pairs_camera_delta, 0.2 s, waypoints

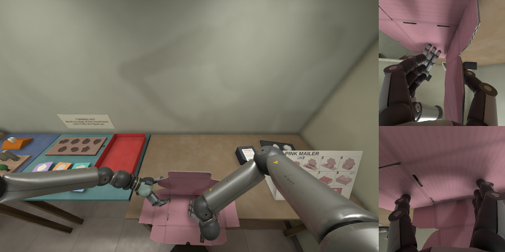R 75 444 674, 1 35 94, -99 -14 6, 126, tips 0 -76 144, 23 75 146, 0 74 147, -23 74 147. L -119 346 654, 82 45 35, 4 -66 75, 67, tips 0 44 145, 23 -40 147, 0 -40 147, -23 -40 147. Base. Head 0 41. Camera 802, 0 -75 -66

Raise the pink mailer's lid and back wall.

R: position x=+1 y=+7 z=+5 rotation rx=+0.0 ry=+0.4 rz=-0.3 grip=-8 thumb thumb_x=+0 thumb_y=+5 thumb_z=+2 index index_x=+0 index_y=-5 index_z=+2 middle middle_x=+0 middle_y=+0 middle_z=+0 ring ring_x=+0 ring_y=+0 ring_z=+0 | L: position x=+0 y=+30 z=-22 rotation rx=-0.2 ry=+0.1 rz=+0.5 grip=-4 thumb thumb_x=+0 thumb_y=-5 thumb_z=+0 index index_x=+0 index_y=+0 index_z=+0 middle middle_x=+0 middle_y=+0 middle_z=+0 ring ring_x=+0 ring_y=+0 ring_z=+0 | base forward=+0 left=+0 turn_left=+0.0 | head pan=+0.0 tilt=+0.1
